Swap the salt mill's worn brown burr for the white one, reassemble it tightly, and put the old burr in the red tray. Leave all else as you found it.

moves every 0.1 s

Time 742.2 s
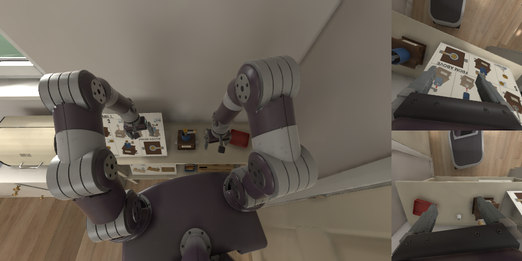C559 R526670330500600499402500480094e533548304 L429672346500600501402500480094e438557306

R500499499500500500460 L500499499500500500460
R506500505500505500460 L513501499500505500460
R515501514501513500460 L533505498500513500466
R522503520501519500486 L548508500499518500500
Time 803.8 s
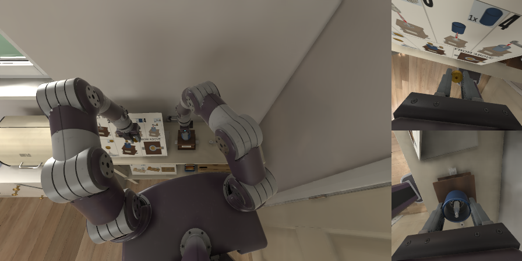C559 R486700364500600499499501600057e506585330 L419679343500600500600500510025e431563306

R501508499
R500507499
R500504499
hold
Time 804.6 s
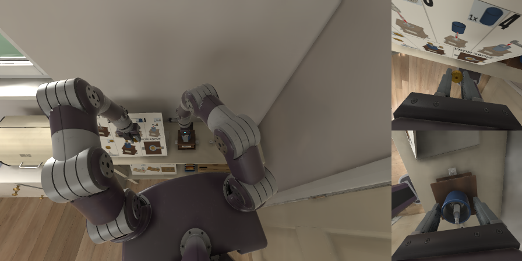C559 R486703364500600500499500600076e506588331 L419679343500600500600500510025e431563306

hold
R501493499
R501483499
R501472499
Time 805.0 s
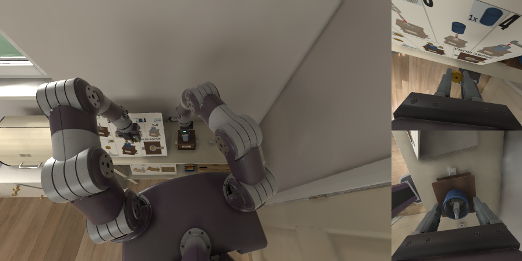C559 R486699364500600500499500600076e506585330 L419679343500600500600500510025e431563306

R501463499
R510460499
R526464499
R542475498
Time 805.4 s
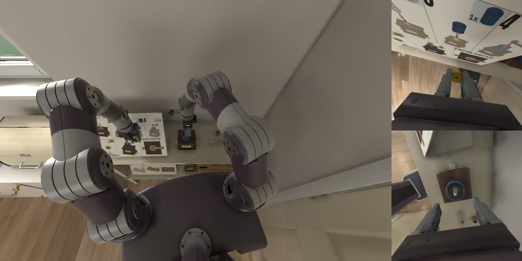C559 R492684364500600501499499600076e512573326 L419679343500600500599500510025e431563306

R553490498
R556505498499500500464
R554516498
R548527498
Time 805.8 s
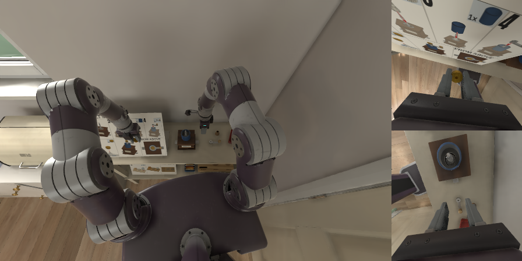C559 R514687364499600500499500600040e524570327 L419679343500600500600500510025e431563306

R541538498
R531547498
R521551498
R513549498
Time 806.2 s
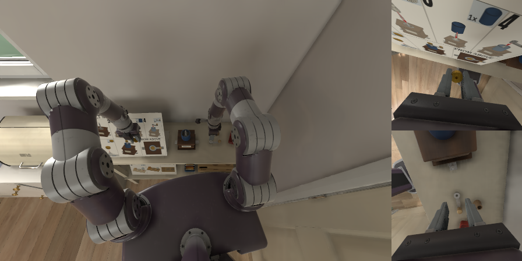C559 R525707363499600499499501600040e530583335 L419679343500600500600500510025e431563306

R507542499501500499500
R503528499
R501513498
hold
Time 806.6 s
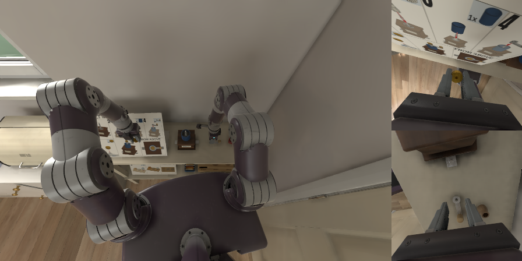C559 R527717363500600500498500600040e530594339 L419679343500600500600500510025e431563306

hold
hold
R501507500
R501514500
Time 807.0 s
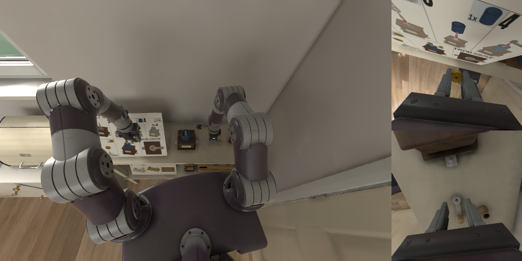C559 R527719363500600500499500600040e530595339 L419679343500600500600500510025e431563306

R500517499
R500516499
R500513498
R500509498
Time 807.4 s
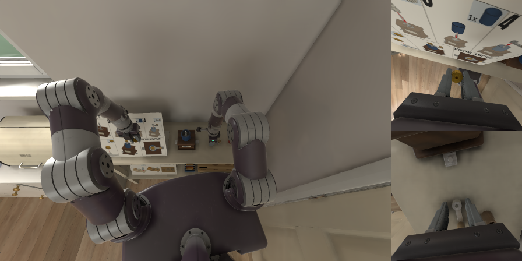C559 R527726363500600500499500600040e530602340 L419679343500600500600500510025e431563306

R500504499
hold
hold
R501499499500500500460
hold
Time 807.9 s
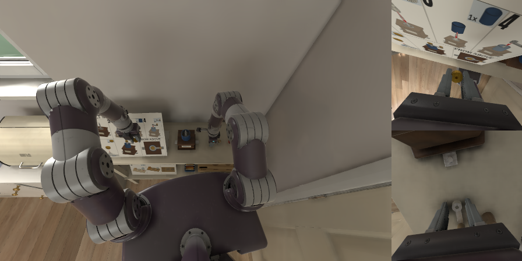C559 R527726363500600500499500600029e530603341 L419679343500600500600500510025e431563306

R500499500
hold
hold
hold
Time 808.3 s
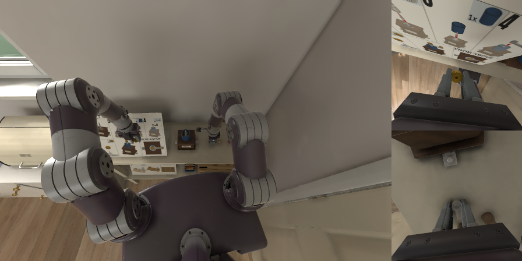C559 R527726363500600500499500600023e530603341 L419679343500600500600500510025e431563306

R500489499
R500478499
R500468499
R500461499
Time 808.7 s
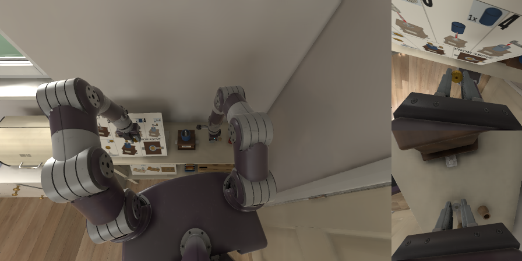C559 R527719363500600500499500600023e530595339 L419679343500600500600500510025e431563306

R498454499
R495449499
R489448500
R481450500
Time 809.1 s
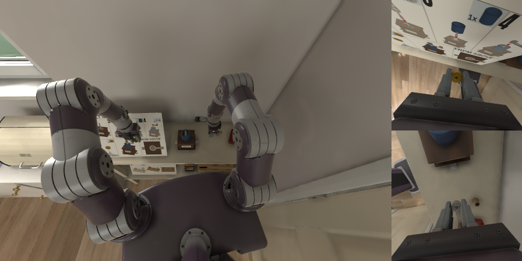C559 R523696363500600501499499600023e530578333 L419679343500600500600500510025e431563306

R471457500
R462464500
R454474501
R450483501
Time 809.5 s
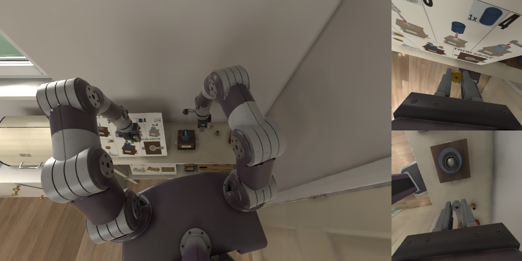C559 R509683363501600500499500600023e522568326 L419679343500600500600500510025e431563306

R447493501
R449500500500500501500
R460509500
R472515500
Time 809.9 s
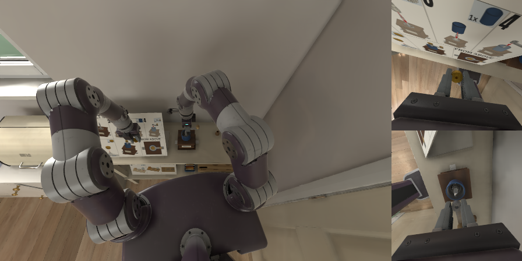C559 R488684364501600500499500600023e511572325 L419679343500600500600500510025e431563306

R486514499
R496509499
R500506499
R501505499
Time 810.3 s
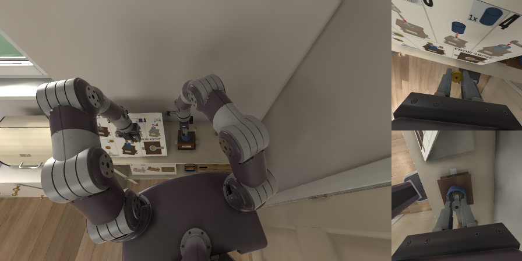C559 R485688364500600500499500600023e508576327 L419679343500600500600500510025e431563306

R501503499
hold
hold
hold
R501503499
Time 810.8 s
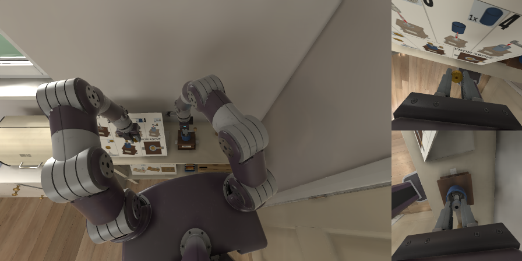C559 R486689364500600500499500600023e508577327 L419679343500600500600500510025e431563306

R501506499
R500507499
R500507499
R501507499
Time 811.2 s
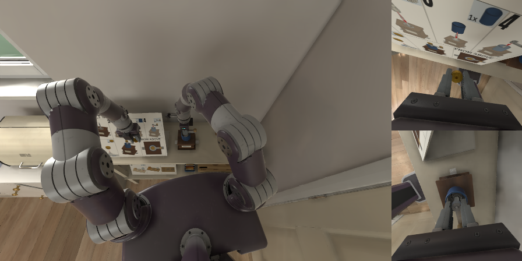C559 R485693364500600500499500600023e507579328 L419679343500600500600500510025e431563306

R501507499
hold
hold
hold
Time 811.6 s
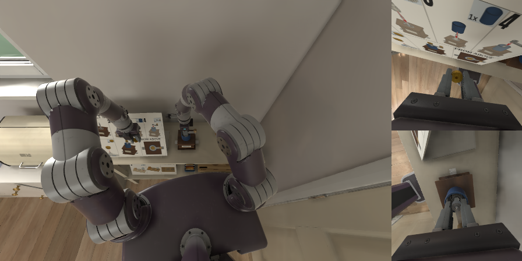C559 R486694364500600500499500600023e507580329 L419679343500600500600500510025e431563307

R500502499500500500517
hold
hold
R501498499
